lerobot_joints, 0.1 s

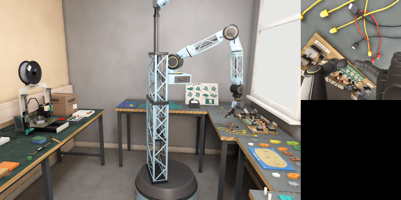R joints 33 58 7 117 -43 -8 -107, 608 -218 91, 26 7 -96, -49 87 -7, 15, tips 0 -21 158, 30 122 159, 0 18 160, -30 116 164. Torso joints 738. Base. Camera -506 -1774 635, 19 96 -21, 98 -19 0
{"j1.pos": 32.9, "j2.pos": 57.6, "j3.pos": 6.9, "j4.pos": 117.2, "j5.pos": -42.8, "j6.pos": -8.1, "j7.pos": -106.8, "grip.pos": 10, "thumb_x.pos": 0.0, "thumb_y.pos": -20.9, "thumb_z.pos": 157.6, "index_x.pos": 30.3, "index_y.pos": 122.0, "index_z.pos": 159.4, "middle_x.pos": 0.0, "middle_y.pos": 17.9, "middle_z.pos": 160.0, "ring_x.pos": -30.3, "ring_y.pos": 116.2, "ring_z.pos": 164.2, "t1.pos": 738.1, "forward.pos": 0.0, "left.pos": 0.0, "turn_left.pos": 0.0}

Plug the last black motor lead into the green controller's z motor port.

{"j1.pos": 24.2, "j2.pos": 57.2, "j3.pos": 3.6, "j4.pos": 117.6, "j5.pos": -41.6, "j6.pos": -6.1, "j7.pos": -107.0, "grip.pos": 10, "thumb_x.pos": 0.0, "thumb_y.pos": -20.6, "thumb_z.pos": 157.6, "index_x.pos": 30.3, "index_y.pos": 126.1, "index_z.pos": 155.4, "middle_x.pos": 0.0, "middle_y.pos": 18.3, "middle_z.pos": 160.1, "ring_x.pos": -30.3, "ring_y.pos": 121.3, "ring_z.pos": 159.5, "t1.pos": 738.1, "forward.pos": 0.1, "left.pos": 0.0, "turn_left.pos": 0.0}
